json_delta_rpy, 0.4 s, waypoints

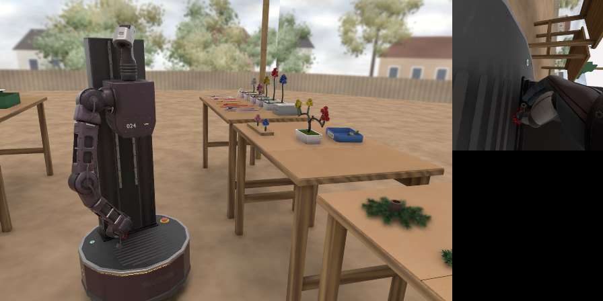R -9 -81 276, -46 51 -73, -77 -64 3, 22, tips 13 23 104, 18 57 105, 3 58 105, -10 57 102, -24 59 92. Base. Camera 1376 -459 1119, -78 56 -29, 58 82 2

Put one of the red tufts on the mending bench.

{"arm": {"position": {"x": -1.3, "y": 2.5, "z": -2.8}, "rotation": {"roll": 0.0, "pitch": -0.1, "yaw": 0.0}, "grip": 0.25, "thumb": {"thumb_x": 0.0, "thumb_y": 1.3, "thumb_z": 0.1}, "index": {"index_x": -0.1, "index_y": -3.8, "index_z": 0.2}, "middle": {"middle_x": 0.0, "middle_y": -3.7, "middle_z": 0.2}, "ring": {"ring_x": 0.0, "ring_y": -3.3, "ring_z": 0.0}, "little": {"little_x": 0.5, "little_y": -2.8, "little_z": 0.0}}}
